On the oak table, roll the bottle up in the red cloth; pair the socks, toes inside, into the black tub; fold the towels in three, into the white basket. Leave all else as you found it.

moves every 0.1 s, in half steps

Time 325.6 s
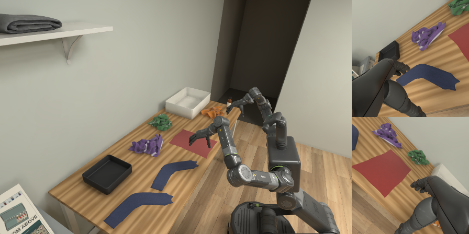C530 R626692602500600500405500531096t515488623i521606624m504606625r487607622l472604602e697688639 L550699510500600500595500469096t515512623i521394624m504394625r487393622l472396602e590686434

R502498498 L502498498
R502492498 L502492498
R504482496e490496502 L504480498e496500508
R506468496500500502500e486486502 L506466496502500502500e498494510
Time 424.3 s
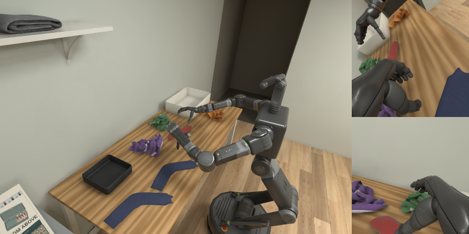C530 R528716624440577477423454544096t515488623i521605624m504607625r488607622l472604603e649685653 L520729545500600500459500409054t515488624i521419625m504418625r487418622l472416610e553693465

R526490507528488483500
R528494507526488483500
R528494509522488484500
R530494507520486486500e508442510
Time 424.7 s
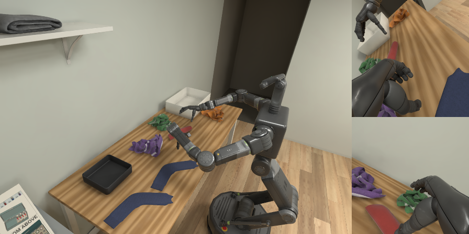C530 R533715625450586485415456531096t515488623i521605624m504607625r488607622l472604603e650674655 L520729545500600500459500409054t515488624i521419625m504418625r487418622l472416610e553693465

R532494511516484486500
R538496515516482486500
R544500519514478486500
R553500523514476488500
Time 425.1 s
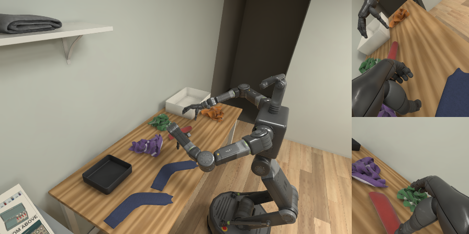C530 R541716629460591489409462515096t515488623i521605624m504607625r488607622l472604603e654663657 L520729545500600500459500409054t515488624i521419625m504418625r487418622l472416610e553693465

R559502529512474488500
R563504531512472488500
R555502527510474490500e520420494
R544502521508480492500e510434490
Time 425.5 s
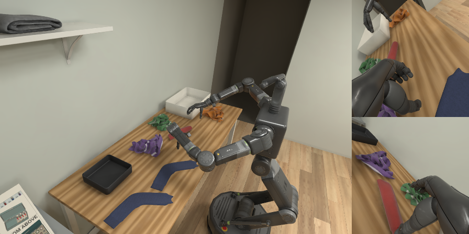C530 R551717634468594489405468498096t515488623i521605624m504607625r488607622l472604603e660650658 L520729545500600500459500409054t515488624i521419625m504418625r487418622l472416610e553693465

R534500519506484492500e510460494
R534502519506484492500e520494504
R547502523506478492500e550544521
R565508527508470490500e569574528
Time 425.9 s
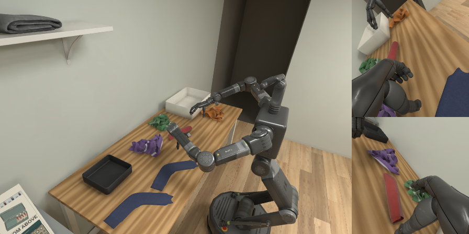C530 R560718639475596490405474484096t515488623i521605624m504607625r488607622l472604603e665648658 L520729545500600500459500409054t515488624i521419625m504418625r487418622l472416610e553694465

R577510534508464490500e573572522
R579508536510462492500
R575510534510462492500
R571506530510462492500
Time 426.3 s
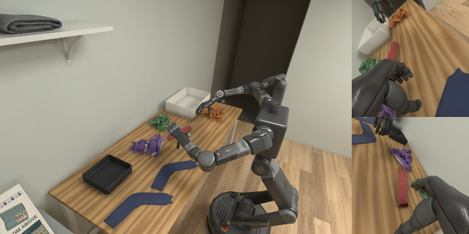C530 R575720646483598491411481460096t515488623i521605624m504607625r488607622l472604603e678659662 L520729546500600500459500409054t515488624i521419625m504418625r487418622l472416610e553693465

R567508527508462494500
R565510525508464494500t500502501i500499501m500498500r500498500l500499500
R561510523506464496500t500506502i500497501
R558510519506464496500t500501500m500499500r500499500l500499501
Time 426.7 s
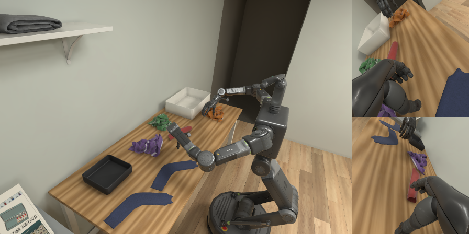C530 R585721650488599492421486441096t515490624i521604625m504605625r488605622l473601604e684663662 L520729546500600500459500409054t515488624i521419625m504418625r487418622l472416610e553693465

R556510517506462496500t500503501i500497501r500497500
R556512515506462496500t500512503i500491502m500496501r500495500l499499500
R558514515506460498500t500504501i500497500m500496500r500497500e508500500
R560516513506460498500t500503500i500497500m500496500r500496500l500499500
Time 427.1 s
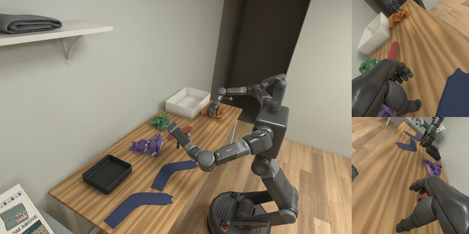C530 R598725654492599493440490420087t515498626i521597626m504602626r488601622l472599605e686664662 L520729546500600500459500409054t515488624i521419625m504418625r487418622l472416610e553693465

R558514513506458498500i500500499m500497500r500496500l500500501
R558516513506456496500t500500499i500497500m500496500r500495500l500497502
R556516513506456498500t500502500m500496500r500496500
R556518511506458498500t500503500i500497500m500496500r500496500l501495502
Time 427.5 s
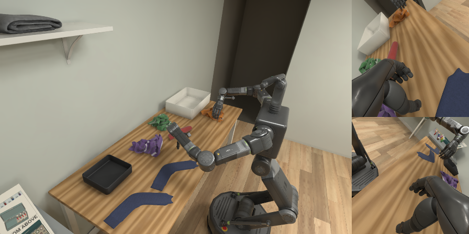C530 R609728656495600495465494406084t515498625i521595626m504597626r488596622l472597606e688665662 L520729546500600500459500409054t515488624i521419625m504418625r487418622l472416610e553693465

R556518511504458498500t500504500i500497500m500496500r500496500l501498501
R554516511504458498500m500496500r500496500l500498501
R552516509504460498500t500503500i500497500m500496500r500496500l500497501
R550516507504462498500t500503500m500496500r500496500
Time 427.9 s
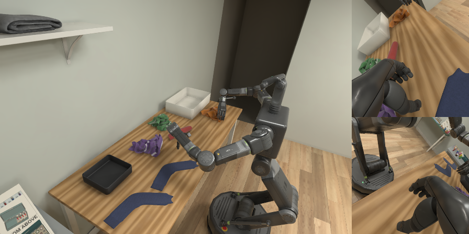C530 R619732659497600497492496400075t515502625i521591626m504593626r488591622l472593608e689666662 L520729546500600500459500409054t515488624i521419625m504418625r487418622l472416610e553693465

R546514507504464498500t500503500i500497500m500495500r500496500l500497501e502494500
R544514507504464498500t500503500i500497500m500495500r500496500l500496501
R540512505504468498500t499503500m499495500r500496500l500496501
R538512505504470498500t499503500i500497500m499495500r500496500l500495501
